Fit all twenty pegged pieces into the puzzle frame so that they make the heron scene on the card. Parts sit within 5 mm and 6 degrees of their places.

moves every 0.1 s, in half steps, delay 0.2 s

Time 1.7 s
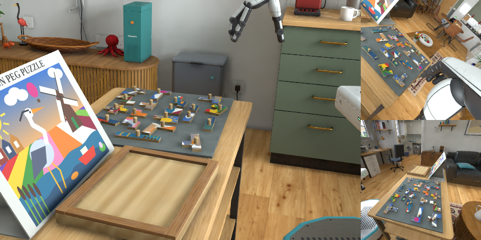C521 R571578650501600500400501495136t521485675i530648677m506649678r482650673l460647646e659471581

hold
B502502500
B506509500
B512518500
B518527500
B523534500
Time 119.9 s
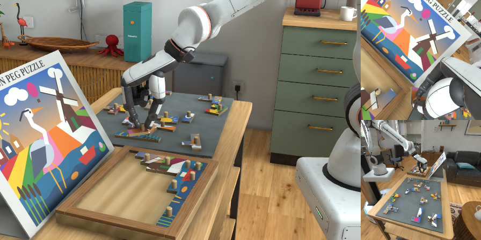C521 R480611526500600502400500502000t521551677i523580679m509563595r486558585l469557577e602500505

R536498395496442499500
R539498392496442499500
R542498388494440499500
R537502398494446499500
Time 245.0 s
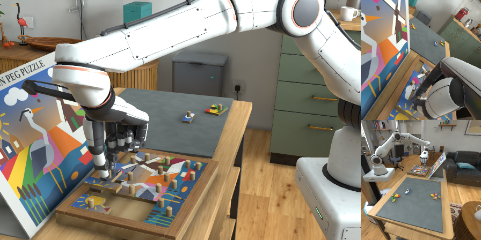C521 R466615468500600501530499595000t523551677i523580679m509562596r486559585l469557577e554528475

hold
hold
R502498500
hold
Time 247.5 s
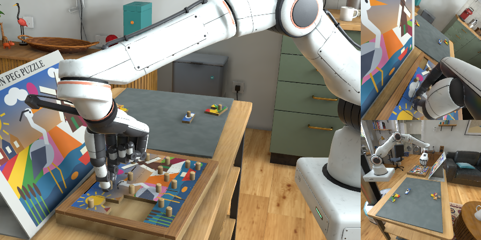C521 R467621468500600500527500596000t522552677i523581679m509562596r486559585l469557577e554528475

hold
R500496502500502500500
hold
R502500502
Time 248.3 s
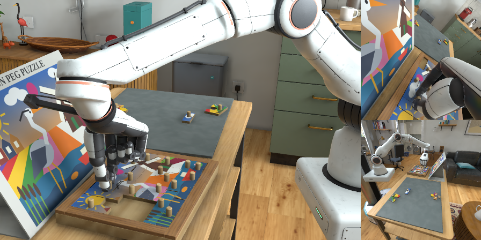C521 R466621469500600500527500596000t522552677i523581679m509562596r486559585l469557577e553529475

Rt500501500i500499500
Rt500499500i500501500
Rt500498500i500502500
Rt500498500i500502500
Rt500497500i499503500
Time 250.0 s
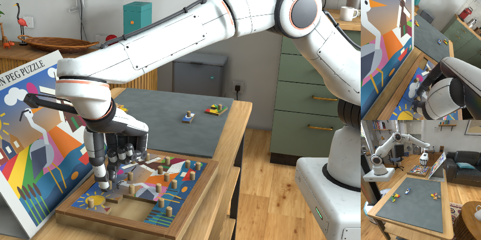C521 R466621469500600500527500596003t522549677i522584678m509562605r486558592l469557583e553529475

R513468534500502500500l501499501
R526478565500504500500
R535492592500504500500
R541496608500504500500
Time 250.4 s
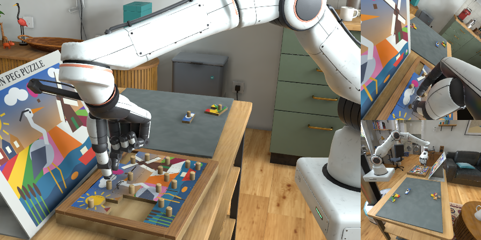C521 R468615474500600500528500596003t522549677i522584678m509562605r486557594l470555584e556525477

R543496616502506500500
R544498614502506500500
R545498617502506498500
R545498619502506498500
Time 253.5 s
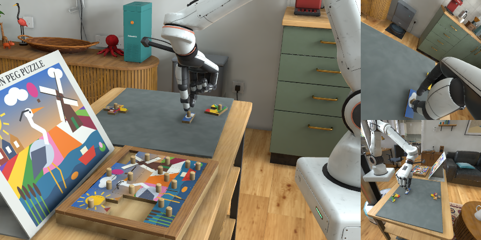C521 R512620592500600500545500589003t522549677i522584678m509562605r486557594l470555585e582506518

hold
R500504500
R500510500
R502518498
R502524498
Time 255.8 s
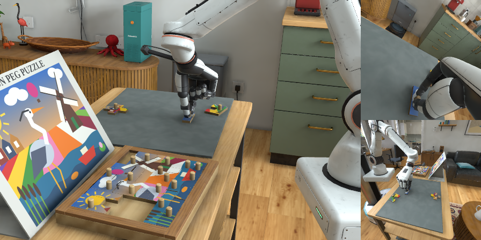C521 R512626591500600500545500589000t521553676i523582678m509562599r486557589l470556580e580507519

R502466498
R502478498
R500488500
R500496500
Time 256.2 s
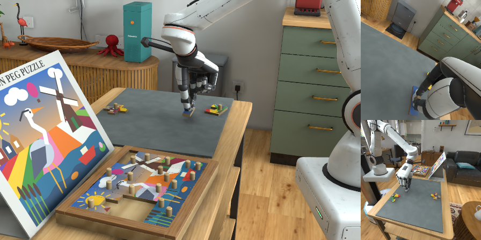C521 R512620591500600500545500589000t521553676i523582678m509562596r486559586l470557577e583506518

hold
hold
R495494485500502500500
R487488466
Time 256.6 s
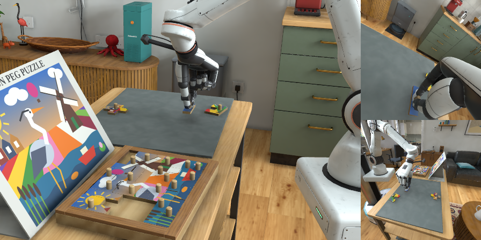C521 R512618591500600500545500589000t521553676i523582678m509562596r486559585l470557577e583506518

R474488445
R467494427500502500500
R458498406
R452498395498502500500
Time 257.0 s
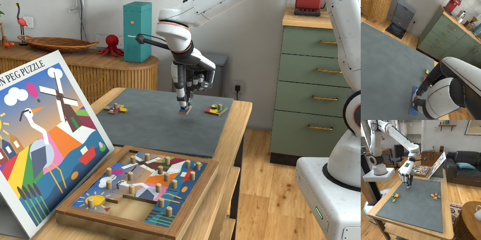C521 R508617585500600501546499589000t521553676i523582678m509562596r486559585l470557577e582506516

R451498390498502500500
R449496388498502502500
R449490388498502502500
R449484390496504499500
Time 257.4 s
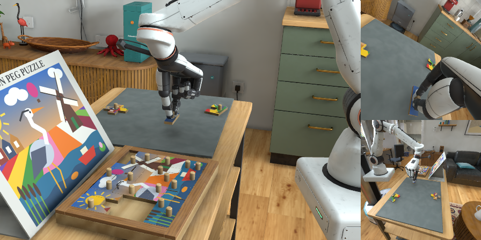C521 R497616561500600502548498588000t521553676i523582678m509562596r486559585l470557577e578507510

R449480390
R451482392496502501500
R449486390498502502500
R451494392
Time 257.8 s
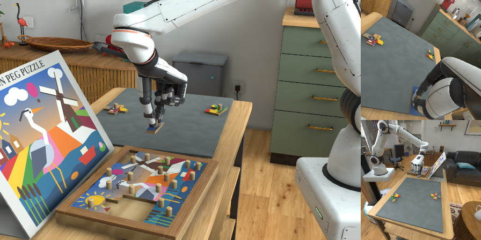C521 R487613540501600501550498587000t521553676i523582678m509562596r486559585l470557577e571510504

R456502404496502501500
R463504418496502501500
R474510441
R481518459
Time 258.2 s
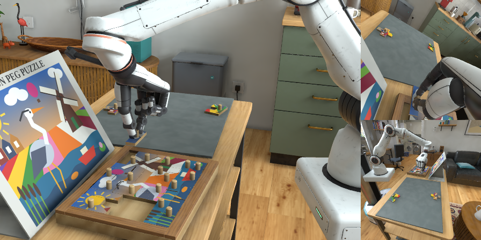C521 R476612515501600501551499586000t521553676i523582678m509562596r486559585l470557577e562516496

R490524481
R497524495
R502518502
R502510502
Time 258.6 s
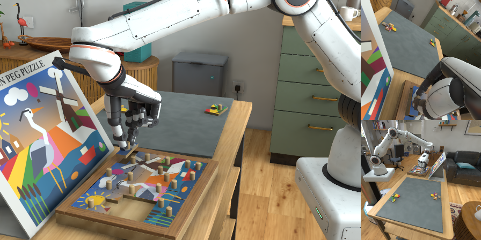C521 R472616507501600501551499586000t521553676i523582678m509562596r486559585l470557577e557521492

hold
hold
hold
hold
hold
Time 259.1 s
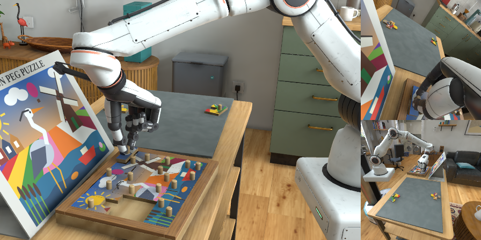C521 R472619507500600500551500586000t521553676i523582678m509562596r486559585l470557577e556521492

R503498503
hold
R502498502
hold
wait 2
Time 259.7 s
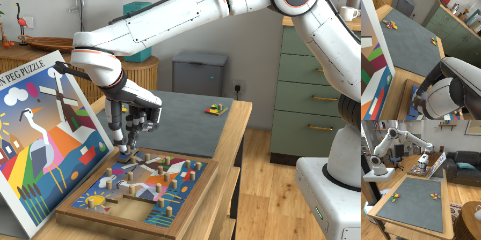C521 R472618507500600500551500586000t521553676i523582678m509562596r486559585l470557577e556521492

R502500502500502500500
hold
R502504502
R502506500
R502508500
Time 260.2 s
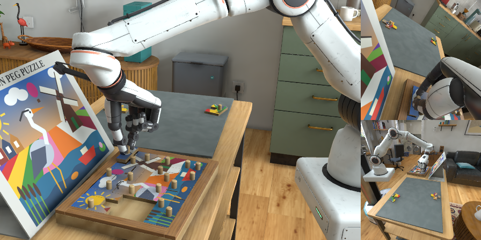C521 R472619507500600500552500585000t521553676i523582678m509562596r486559585l470557577e556521492

R502506500
R502506500
R502506500
R502504500
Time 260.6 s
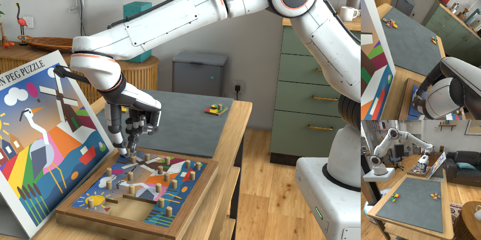C521 R472621507500600500552500585000t521553676i523582678m509562596r486559585l470557577e555522492

hold
hold
Rt501502500i500498500
Rt499500500i500499500
Rt500499500i500501500
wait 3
R500494500
R500486500
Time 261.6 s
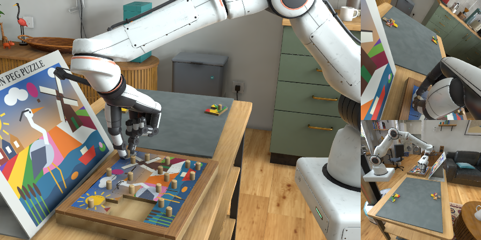C521 R472622507500600500552500585000t521551677i523583678m509562596r486559585l470557577e555522492

R503476505
R503466513500498500500
R502468537500490500500
R501480568500480500500
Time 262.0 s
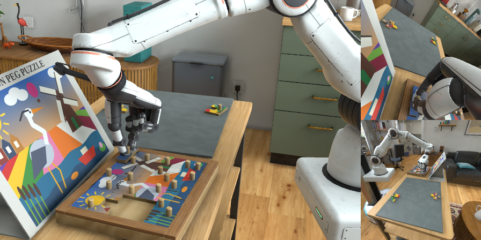C521 R472619508500600500552500585000t521551677i523583678m509562596r486559585l470557577e556521492

R501490597500474500500i499501499
R500496611500470500500
R496502618502468502500
R492510619502466502500
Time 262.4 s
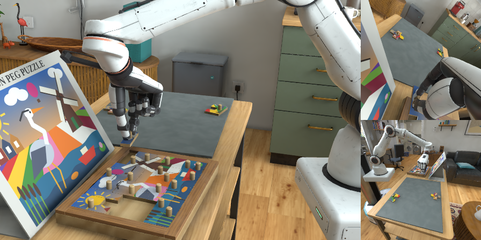C521 R472615524501600499538500593000t521551677i523583677m509562596r486559585l470557577e561517497

R487512620502466502500t500497500i499503501m499500510r500498509l501498507
R483508619503466503500t500499500
R482504617503466503500t500502499i500499500m500500504r500499504l500499503
R478500616503466503500i500498499m500500496r499500496l500501497
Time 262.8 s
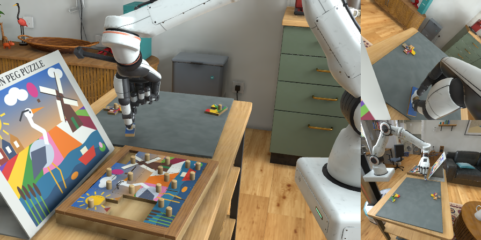C521 R470617546501600499516501599001t521551676i522584677m509562598r486559587l470557579e565514506

R472498615503468503500t500499500i500501500m500500501r500500501l500500501
R468500614503468503500t500501500i500499500m500500502r500500501l501500502
R466500615502466502500m500500499r500501499l501500499
R462500612501466504500m500500495r500500496
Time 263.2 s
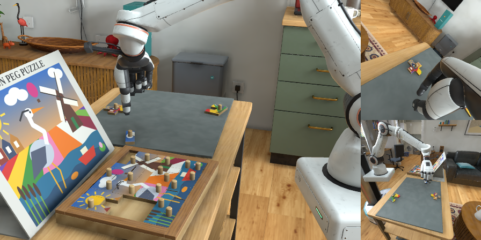C521 R464618574502600499488501599001t521551676i522585677m509562603r486557592l470556582e565515515

R462498604503470505500r500500496l500500496
R466500587503474505500t500496501i500501501m500500503r500500503l500500503
R473500566503480505500m500499505r500500503l500500503
R482504541503488505500
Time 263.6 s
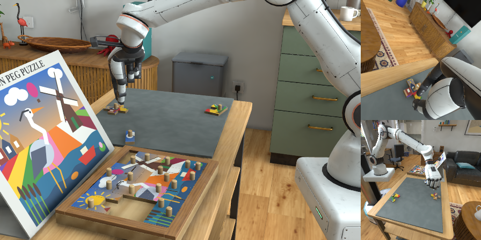C521 R456618595502600499467502594000t522553676i523583677m509562600r486557589l470556580e561521526

R489506520m500500502r500500502l500500502
R496508507502498502500
R500506500
hold
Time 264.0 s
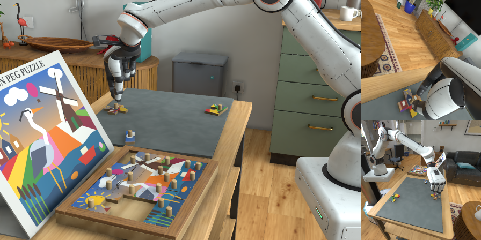C521 R452620605501600500457501590003t521549677i523584678m509561605r486557593l470556584e559525531

hold
hold
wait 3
R501496496
hold
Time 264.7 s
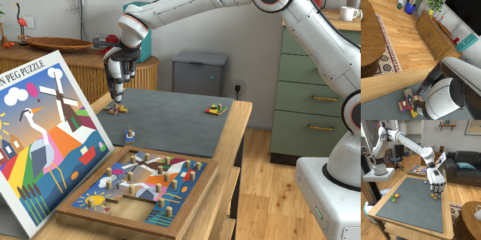C521 R452621605500600500457500590003t521549677i523584678m509562605r486557594l469556585e558525532

hold
hold
R502502498
R504508499500502500500
R504518501
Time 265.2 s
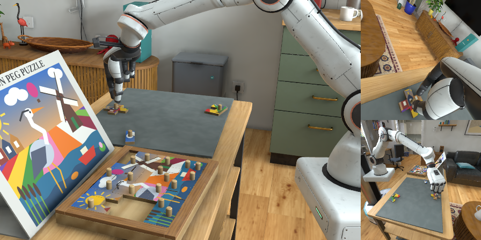C521 R452620605500600500457500590003t521549677i523584678m509562605r486557594l469556585e558525531

R502524500
R500520498
R500512498
R502504498
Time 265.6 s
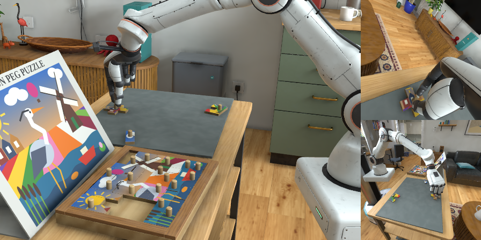C521 R452623605501600500458500591003t521549677i523584678m509562605r486557594l469556585e558526532

hold
hold
hold
Rt500506500i500496500
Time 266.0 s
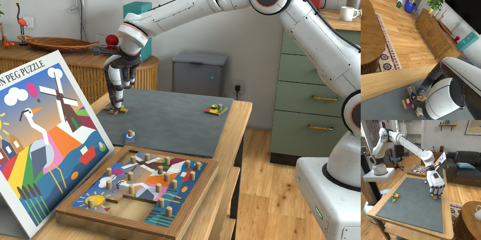C521 R452626605500600500457500591003t521549677i523584678m509562605r486557594l469556585e557527532

hold
Rt500506500i500495500
Rt500502499i500498499
Rt501505498i501496498m500500497r500500497l501500497
Ri501496498m500499495r500500496
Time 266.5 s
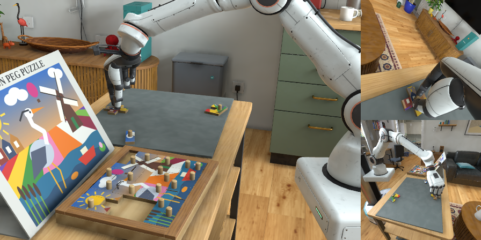C521 R452626605500600500457500591000t521552678i522582679m509562605r486557594l469556585e557527532

Rt500507499i501494499r500500496l501501496
Rt500506499m500500495r499500496l500501496
R502494498
R502486498m500501497r500501497l500501497
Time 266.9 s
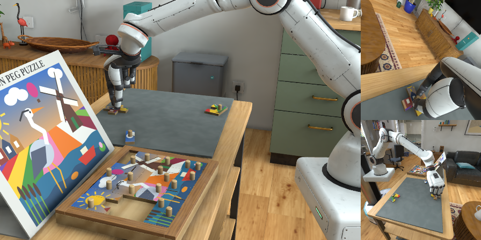C521 R452626605500600500457500591000t521553677i523582678m509561601r486557590l470556581e557527532

R500476498
R500464498m500501498r500502498
R502464498
R502474500
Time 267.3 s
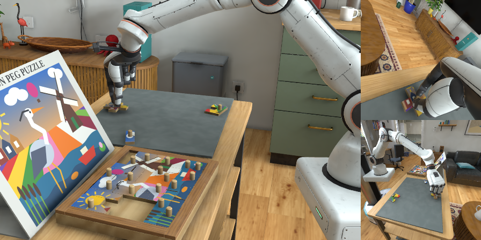C521 R452623605500600500458500591000t521553677i523582679m509562597r486558586l469558577e558526532

R502488500
hold
hold
R509490486
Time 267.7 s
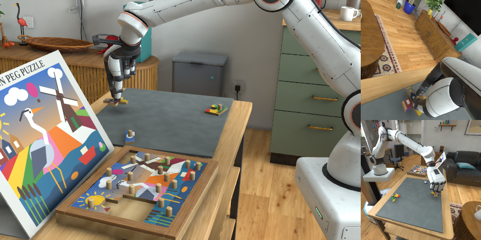C521 R452619605500600500458500591000t521553677i523582679m509563596r486559585l469558577e559525531

R517484469
R525484446
R529490425
R532494405500502500500
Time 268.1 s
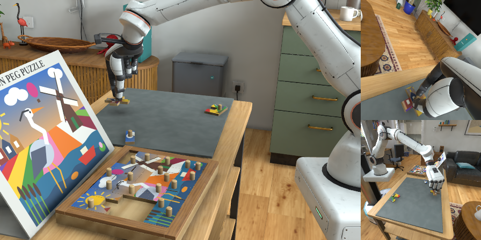C521 R454617602500600500458500591000t521553677i523582679m509563596r486559585l469558577e561522529

R533498391
R531500382498502498500
R528498383498504498500
R525496383
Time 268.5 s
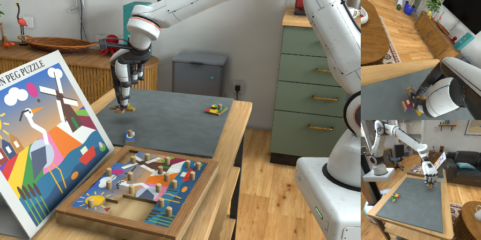C521 R461616579499600501458499591000t521553677i523582679m509563596r486559585l469558577e569513520

R522492384498502498500
R521486382
R519480379497502497500
R516482383497502497500t502506498
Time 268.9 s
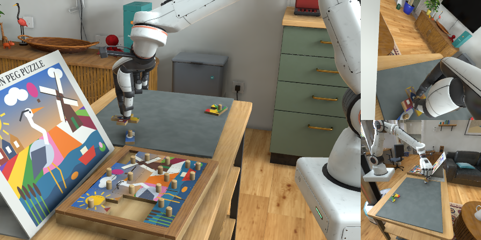C521 R466615554499600501460498592000t521553677i523582679m509563596r486559585l469558577e576508510

R516484383498502498500
R515492378498504498500
R513494378
R513498378497502497500
